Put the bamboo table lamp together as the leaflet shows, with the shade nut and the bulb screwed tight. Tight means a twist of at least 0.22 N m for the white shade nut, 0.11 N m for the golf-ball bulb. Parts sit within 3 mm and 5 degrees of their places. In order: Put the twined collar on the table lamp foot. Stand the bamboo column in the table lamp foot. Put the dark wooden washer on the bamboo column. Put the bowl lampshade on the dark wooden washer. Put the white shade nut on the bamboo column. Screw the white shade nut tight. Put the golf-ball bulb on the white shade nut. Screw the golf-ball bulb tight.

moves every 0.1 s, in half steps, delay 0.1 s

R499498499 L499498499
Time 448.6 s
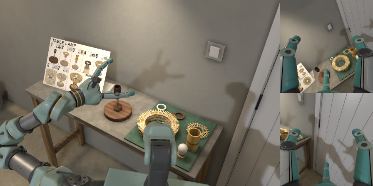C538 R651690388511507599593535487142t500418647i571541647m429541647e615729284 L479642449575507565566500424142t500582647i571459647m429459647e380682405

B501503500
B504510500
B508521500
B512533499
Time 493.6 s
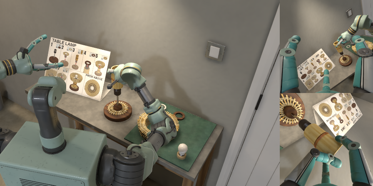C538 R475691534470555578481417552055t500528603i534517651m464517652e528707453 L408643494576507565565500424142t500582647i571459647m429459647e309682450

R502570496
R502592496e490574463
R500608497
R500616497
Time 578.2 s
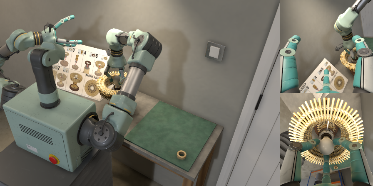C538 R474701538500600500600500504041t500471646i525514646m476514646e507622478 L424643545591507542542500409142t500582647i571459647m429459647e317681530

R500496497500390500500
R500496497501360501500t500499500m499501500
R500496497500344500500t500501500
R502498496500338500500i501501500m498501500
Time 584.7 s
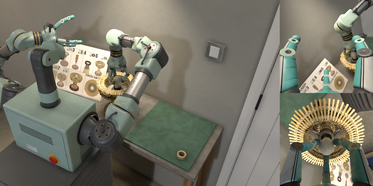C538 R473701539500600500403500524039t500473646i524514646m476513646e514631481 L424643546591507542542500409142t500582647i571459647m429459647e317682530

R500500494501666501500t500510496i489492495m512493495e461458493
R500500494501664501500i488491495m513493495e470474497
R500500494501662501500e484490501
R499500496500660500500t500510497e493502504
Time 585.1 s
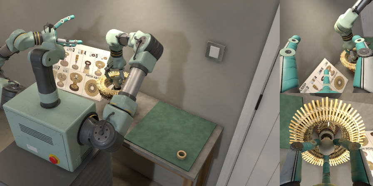C538 R474702538500600500455500589039t500473646i524515646m477513646e508623479 L424643545591507542542500409142t500582647i571459647m429459647e317682530

R499500496500660500500i487491495m514492495e498508507
R499500496500660500500t500511496e497506506
R499500496501660501500m513492495e498504504
R499500496501660501500t500510496i488492495m512493495e500506506
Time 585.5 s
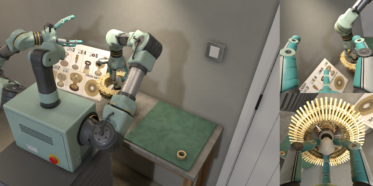C538 R474702538501600500525500597039t500473646i524514646m477513646e507623479 L424643545591507542542500409142t500582647i571459647m429459647e317682530

R499500496501660501500e498504504
R500500497501660501500e490498504
R500500497500628500500
R500500497500584500500
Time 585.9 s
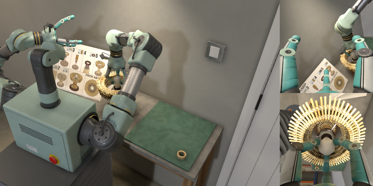C538 R473702538500600500592500538039t500473646i524514646m477513646e507622479 L424643545591507542542500409142t500582647i571459647m429459647e317682530

hold
hold
hold
hold
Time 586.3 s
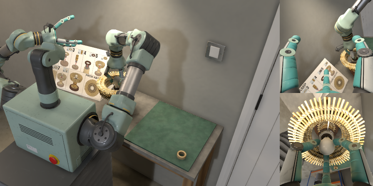C538 R473702538500600500600500504039t500473646i524514646m477513646e505621479 L424643545591507542542500409142t500582647i571459647m429459647e317682530

R501498499t500509497m511493496
R501496499500496500500t500504499i495496498m505497498e511514506
R501496499500486500500t500499500i501500500m499500500e521524508
R501496499501468501500t500498500i501501500m499501500
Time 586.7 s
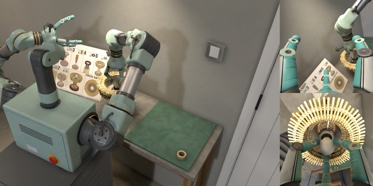C538 R473702538500600500600500502039t500473646i525514646m477513646e505621479 L424643545591507542542500409142t500582647i571459647m429459647e317682530

R501498499501428501500t500497500i502501500m498501500
R500498497500388500500t500497500i503502500m498502500
R500496497500358500500i502501500m498502500
R502496496500344500500t500498500i502501500m497502500
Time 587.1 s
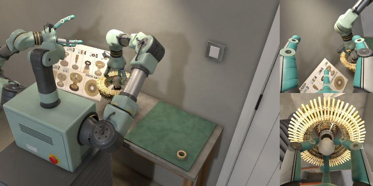C538 R473702538500600500592500538046t500469646i527516646m474515646e510626480 L424643545591507542542500409142t500582647i571459647m429459647e317682530

R503496497500338500500t500498500
R503496497500336500500t500498500i502500500m498501500
R503498497500336500500m498501500
R501498499500336500500
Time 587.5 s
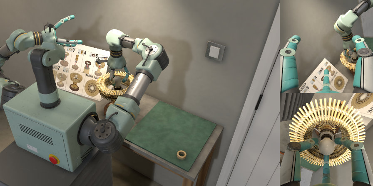C538 R473701538500600500534500594051t500467646i529517646m471517646e516635482 L424643545591507542542500409142t500582647i571459647m429459647e317682530

R501498499500336500500t500499500
R500498497500336500500i500501501
R500498497500338500500
R502498496500340500500
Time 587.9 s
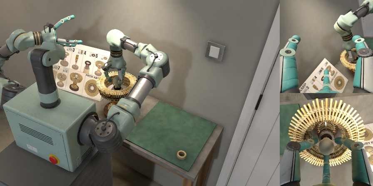C538 R473702538500600500452500588053t500466646i530517647m470518646e519645484 L424643545591507542542500409142t500582647i571459647m429459647e317682530

R502498496500340500500
R502496496500338500500
R500496497500336500500
R500498497500336500500
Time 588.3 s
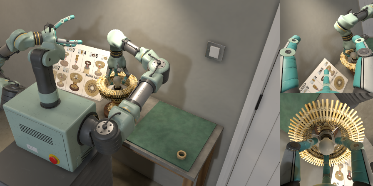C538 R473701538500600500403500524054t500465646i530518647m470518646e520654487 L424643545591507542542500409142t500582647i571459647m429459647e317682530

R500498497500338500500e488570519
R500498497500340500500
R501498499500340500500e487548512
R503498497500342500500e493526507 Le501502501
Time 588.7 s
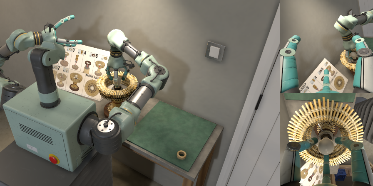C538 R473701538500600500412500453054t500465646i530518647m470518646e519663489 L424643545591507542542500409142t500582647i571459647m429459647e317681530

R503498497500342500500e496510504
R502496496500342500500e497504503 Le500500500
R500496497500342500500e496502504
R499500496500342500500e496506501
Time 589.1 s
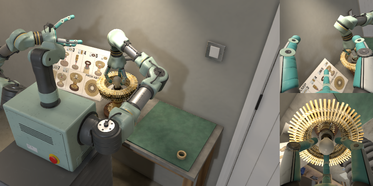C538 R474701538500600500484500401054t500465646i530518647m470518646e518666490 L424642545591507542542500409142t500582647i571459647m429459647e317681530

R500498497500344500500e499502501 Le503504503
R500498497500344500500e497504500
R503496497500344500500e497506503 Le500500500
R502496496501342501500
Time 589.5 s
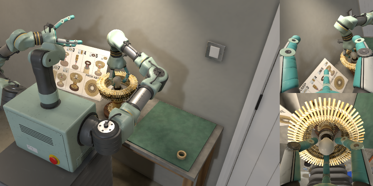C538 R473701538501600500560500420054t500465646i530518647m470518646e518666490 L424643546590507542542500409142t500582647i571459647m429459647e317682530

R502498496500342500500
R500498497500342500500e487532509
R500500497500356500500
R500498497500396500500
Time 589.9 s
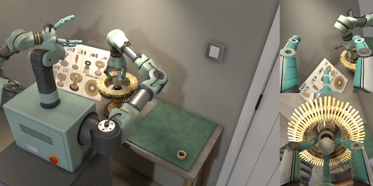C538 R474702538501600500599500489054t500465646i530518647m470518646e518669490 L424643545591507542542500409142t500582647i571459647m429459647e317681530

hold
R500496497500474500500
hold
hold
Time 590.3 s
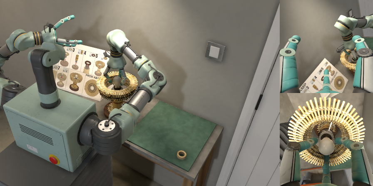C538 R473702538500600500597500524054t500465646i530518647m470518646e517671491 L424643545591507542542500409142t500582647i571459647m429459647e317682530

hold
R502496496t500505501i495497500m504498501
Rt500509501
Rt500504500i495497499m504497500
R502496496500508500500t500504500i496497500m505497500
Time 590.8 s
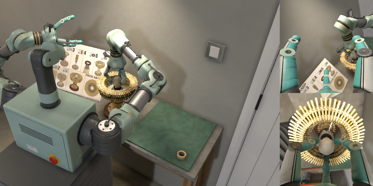C538 R473701538500600500597500524049t500468647i528516647m472517647e517671491 L424643545591507542542500409142t500582647i571459647m429459647e317682530

R502498496500546500500t500503499i496497499m504497499
R502500496500592500500t500510497i489493496m511494496
R503502497500630500500t500511496i486492494m512493494
R503502497501650501500t500509497i488494495m510494496
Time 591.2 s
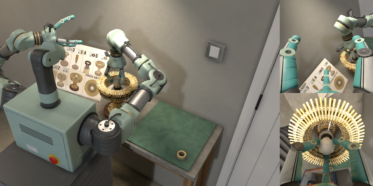C538 R473701538500600500600500508039t500473647i524514647m476514647e517670490 L424643546591507542542500409142t500582647i571459647m429459647e317682530

R503502497503656500500m508495497e512454489
R503502497503660500500i488494495m509494496
R502502496500660500500t500510497i487493495m510494496
R502502496500662500500t500510496m511494495
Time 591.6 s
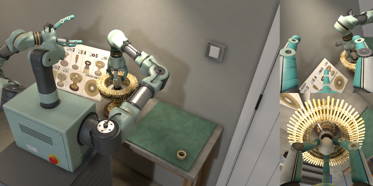C538 R473702538500600500577500436038t500473646i524513646m477513646e520662488 L424643545591507542542500409142t500582647i571459647m429459647e317681530

R502502496500662500500m511494496
R502500496500662500500
R502500496500660500500
R502500496500660500500t500512496i486492494m512493495
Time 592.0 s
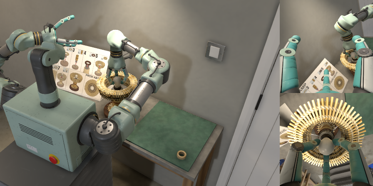C538 R473702538500600500504500400038t500474646i523513646m477513646e520653486 L424643545591507542542500409142t500582647i571459647m429459647e317681530

R502500496500662500500m513493495
R502500496500662500500i486492494
R502500496501662501500
R502500496501660501500
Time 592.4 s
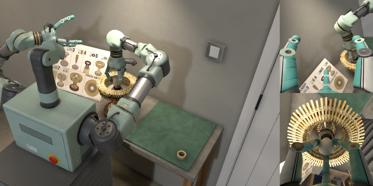C538 R473702538501600500429500430037t500474646i523514646m477513646e519643484 L424643546591507542542500409142t500582647i571459647m429459647e317681530

R502500496500660500500
R502500496500660500500
R502500496500662500500
R502500496500662500500t500510496i487492494m512494495e466458493
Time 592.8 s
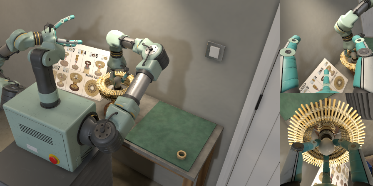C538 R474702538500600500400500505037t500474646i523514646m477513646e515634482 L424643545591507542542500409142t500582647i571459647m429459647e317681530

R502500496500662500500e478474496
R502500496501662501500e487492501
R500500497501662501500e496502504
R500500497501662501500t500511496i486490494m513492495e498506504
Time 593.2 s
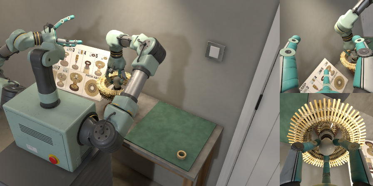C538 R474702538500600500436500577037t500474646i523514646m477514646e511628480 L424643545591507542542500409142t500582647i571459647m429459647e317681530

R500500497500662500500e500508506
R500500497500654500500i485490493m514492494e501510507
R500500497500614500500
R502500496500570500500
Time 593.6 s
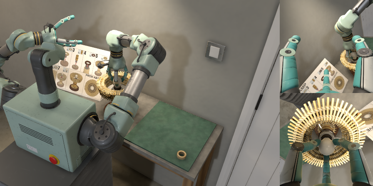C538 R473702538500600500514500599037t500474646i523514646m477514646e511628480 L424643545591507542542500409142t500582647i571459647m429459647e317682530

Ri485491494m513492495
hold
hold
hold
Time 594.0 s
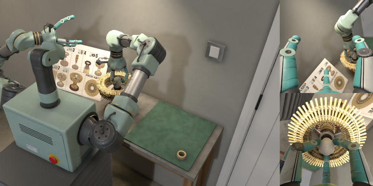C538 R473703538500600500543500590037t500474646i523514646m477514646e511628480 L424643545591507542542500409142t500582647i571459647m429459647e317681530

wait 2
R501500499500500500500
R501500499500512500500
R501502499500526500500
R502500496501540499500
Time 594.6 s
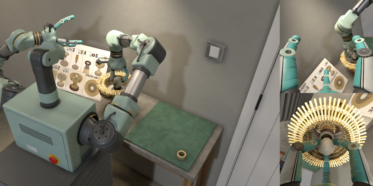C538 R473703538500600500545500589037t500474646i523514646m477514646e511628480 L424643545591507542542500409142t500582647i571459647m429459647e317681530

R502500496501546499500
R500502497501548499500
R501502499500550500500
R501502499500550500500i485493494m511492495
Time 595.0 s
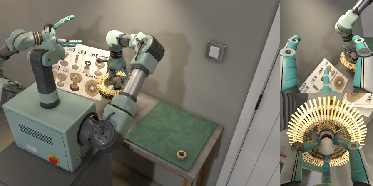C538 R474703538500600500563500578037t500474646i524513646m478514646e509625480 L424643545591507542542500409142t500582647i571459647m429459647e317681530

R501500499500550500500
R501500499500550500500
R501502499500550500500
R501502499500542500500
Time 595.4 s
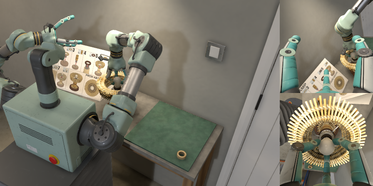C538 R474703538500600500581500559037t500474646i524513646m478515646e507623479 L424643545591507542542500409142t500582647i571459647m429459647e317681530

R501502499500532500500i483494493m510491495
R500498497500500500500
Ri481497494m508488496
hold
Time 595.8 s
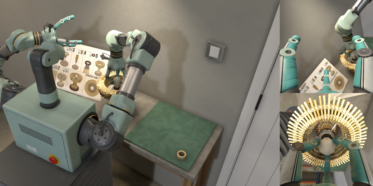C538 R473703538500600500590500544038t500474646i526512646m480516645e505621479 L424643545591507542542500409142t500582647i571459647m429459647e317681530

R502498496i481495493
hold
Ri483494493m510491495
R502498496t500505498i491498497m504495498
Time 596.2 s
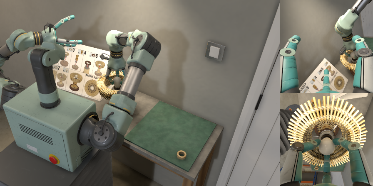C538 R473703538500600500587500549038t500474646i525513646m478515646e506622479 L424643546591507542542500409142t500582647i571459647m429459647e317681530

R502496496t500499500i500500501m500500501
Rt500498500i501501500m499501500e508514506
R502494496t500497500i502501500m497501500
R500484497t500497500i502502500m496502500e515518505
R500468497t500491500i507505500m492504500e514514503
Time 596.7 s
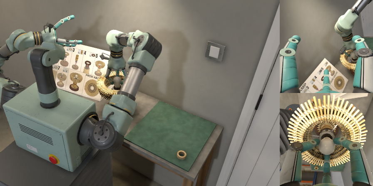C538 R474702538500600500587500549043t500471646i527514647m476516646e507622479 L424643545591507542542500409142t500582647i571459647m429459647e317681530

R503444492503494500500t500489500i509506500m490505500e523508493
R511418482507486499500t500491500i507505500m492503500e534496477
R529416460516464496500e562486452
R548430434526438493500i501501500m497500500e595488424
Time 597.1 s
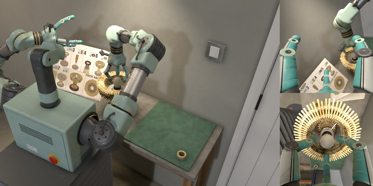C538 R474695537500600501585499552064t500460646i535520647m466520646e510623478 L424643546591507542542500409142t500582647i571459647m429459647e317681530

R568454408536414489500e631504397
R580470392542396486500
R584478385544388486500
R587482382547384487500
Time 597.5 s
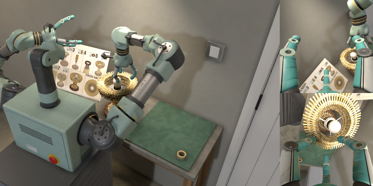C538 R484687525501598519556484581066t500459646i536521647m464520646e527622464 L424643545591507542542500409142t500582647i571459647m429459647e317681530

R583484386544390486500
R578486393543398488500
R566488412535414487500
R550490433526436490500
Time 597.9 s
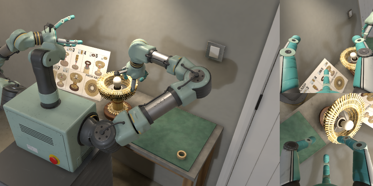C538 R496685510490591539503461592066t500459646i536521647m464520646e550635441 L424642545591507542542500409142t500582647i571459647m429459647e317682530

R532494458516458494500
R517496477
hold
hold
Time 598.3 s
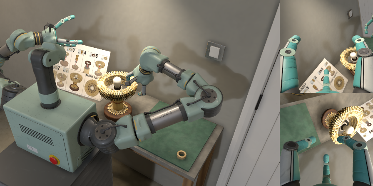C538 R501684503483588545481453586066t500459646i536521647m464520646e558645427 L424642545591507542542500409142t500582647i571459647m429459647e317682530

hold
hold
hold
hold
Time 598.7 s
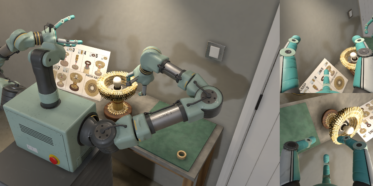C538 R501684503483588545481453586066t500459646i536521647m464520646e558645426 L424643545591507542542500409142t500582647i571459647m429459647e317682530

hold
R497498497
hold
R497498497
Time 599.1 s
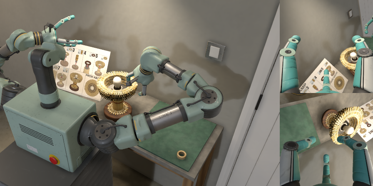C538 R501684503483588544481453586066t500459646i536521647m464520646e558645426 L424643545591507542542500409142t500582647i571459647m429459647e317682530

R499498499
hold
hold
hold
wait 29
done
